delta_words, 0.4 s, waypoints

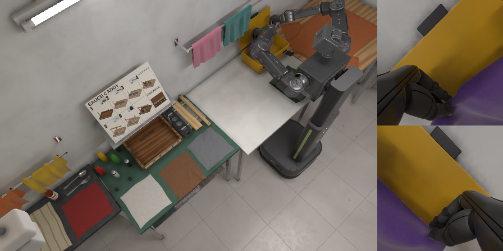R 472 1572 1701, -13 98 16, -63 -21 75, 0, tips 13 30 105, 20 41 105, 7 43 107, -11 39 102, -23 40 92. L 344 1571 1593, -13 98 17, 62 21 -75, 2, tips 14 -28 106, 22 -41 105, 4 -43 106, -11 -39 103, -23 -40 92. Base. Camera 1821, -9 87 48, 99 10 0

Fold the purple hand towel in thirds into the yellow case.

R right 13 down 20 near 17 tipaway 0 open 1t503525489i496487494m498490494r500500500l500501500 L right 13 down 21 near 17 tipaway 0 close 2t502471488i494511495m500508496r500500500l500500500 B500500500
